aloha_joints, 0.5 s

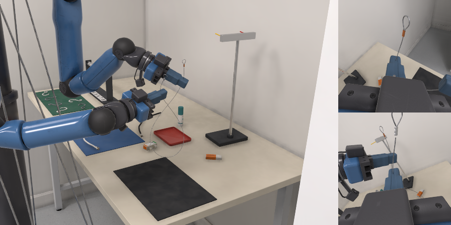R joints -16 -10 113 86 -43 -57, 470 59 332, 50 86 12, 83 -43 -37, 0. L joints -19 -9 139 -21 -68 -7, 515 146 349, 90 4 -43, -14 -92 -37, 0. Torso joints 771. Base. Camera 806 -996 710, -26 89 -37, 96 29 1
[-0.325, -0.157, 2.423, -0.358, -1.193, -0.120, 0.00, -0.287, -0.173, 1.968, 1.507, -0.755, -0.987, 0.00, 0.771, 0.000, 0.000, 0.000]

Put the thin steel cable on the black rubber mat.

[-0.338, -0.344, 2.353, -0.540, -1.024, -0.193, 0.00, -0.527, -0.259, 1.732, 2.108, -0.605, -1.338, 0.01, 0.771, 0.000, 0.000, 0.000]
